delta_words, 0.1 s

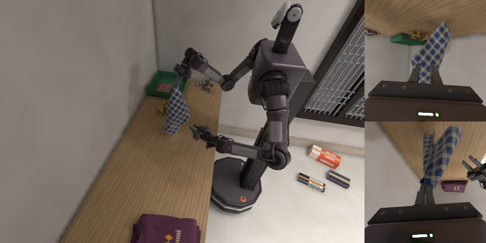R -23 684 1021, -44 77 -46, 87 24 -43, 3. L 92 912 869, -53 26 81, -84 0 -55, 25. Base. Camera 1145, 2 70 71, 100 -2 0

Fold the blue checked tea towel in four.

R left 1 near 1 tipnear 1 tipright 1 close 1 L tipaway 0 B500500500
